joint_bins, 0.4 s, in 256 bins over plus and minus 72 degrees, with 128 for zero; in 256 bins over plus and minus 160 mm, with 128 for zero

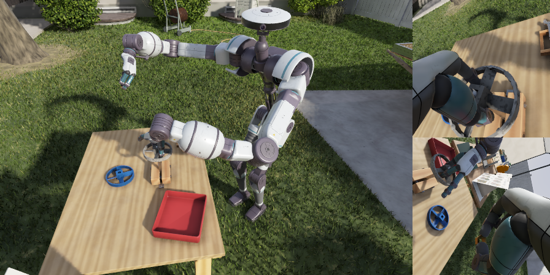R joints 102 66 -62 103 93 -56 -49, 780 -327 1242, 57 -9 -82, 28 96 9, 5, tips 24 39 133, 27 72 136, 9 56 78. L joints 83 22 -46 79 81 -87 -43, 790 9 1026, -1 1 -100, -6 100 1, 81, tips 26 -36 156, 32 -87 157, 6 -189 126. Torso joints 491. Base. Camera 1174 859 1786, -51 -63 -59, -78 63 1

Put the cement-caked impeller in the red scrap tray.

128 128 128 128 128 128 128 0 128 128 128 128 128 128 128 128 128 128 127 128 127 128 128 126 143 128 128 128 128 128 128 128 128 128 128 128 128 128
